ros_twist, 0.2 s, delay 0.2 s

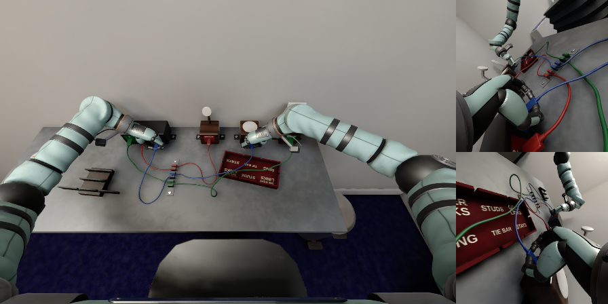R 496 -83 27, 21 12 -97, -10 99 10, 2, tips 14 28 90, 17 48 91, 5 38 52. L 486 253 30, -6 -19 -98, 9 98 -20, 5, tips 16 -26 90, 17 -49 91, 6 -38 53. Base. Head 0 50. Camera 135 1 555, 54 0 -84, 0 -100 0

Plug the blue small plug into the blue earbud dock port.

right_twist: {linear: {x: 0.007, y: 0.008, z: 0.007}, angular: {x: 0.12, y: 0.18, z: -0.09}}
right_gripper: {position: 0.000}
right_thumb: {thumb_x: 0.000, thumb_y: 0.000, thumb_z: 0.000}
right_index: {index_x: 0.000, index_y: 0.000, index_z: 0.000}
right_middle: {middle_x: 0.000, middle_y: 0.000, middle_z: 0.000}
left_twist: {linear: {x: 0.010, y: 0.004, z: 0.001}, angular: {x: 0.17, y: 0.00, z: 0.09}}
left_gripper: {position: 0.000}
left_thumb: {thumb_x: 0.000, thumb_y: 0.000, thumb_z: 0.000}
left_index: {index_x: 0.000, index_y: 0.000, index_z: 0.000}
left_middle: {middle_x: 0.000, middle_y: 0.000, middle_z: 0.000}
cmd_vel: {linear: {x: 0.000, y: 0.000}, angular: {z: 0.00}}
head: {pan: 0.00, tilt: 0.00}
